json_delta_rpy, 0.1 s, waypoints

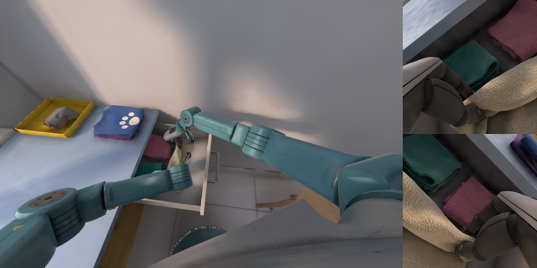R 571 -33 622, -8 -6 -100, 41 91 -9, 6, tips 14 29 126, 21 49 125, 4 50 127. L 420 42 622, 10 -15 -98, -44 -89 9, 5, tips 16 -31 126, 20 -51 126, 5 -51 126. Base. Head -20 54. Camera 182 -25 1246, 55 -20 -81, -34 -94 0

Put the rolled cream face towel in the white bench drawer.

{"right": {"position": {"x": -0.1, "y": 1.0, "z": -0.6}, "rotation": {"roll": 5.1, "pitch": -0.4, "yaw": 0.0}, "grip": 0.00, "thumb": {"thumb_x": 2.2, "thumb_y": 20.3, "thumb_z": -5.2}, "index": {"index_x": -0.2, "index_y": -8.6, "index_z": -3.2}, "middle": {"middle_x": 0.0, "middle_y": -7.8, "middle_z": -4.2}}, "left": {"position": {"x": 0.5, "y": 1.1, "z": 0.0}, "rotation": {"roll": 3.1, "pitch": -1.7, "yaw": 0.0}, "grip": 0.00, "thumb": {"thumb_x": 0.5, "thumb_y": -18.4, "thumb_z": -5.0}, "index": {"index_x": 0.0, "index_y": 11.4, "index_z": -4.1}, "middle": {"middle_x": 0.1, "middle_y": 7.1, "middle_z": -3.7}}, "head": {"pan": 0.5, "tilt": -0.3}}
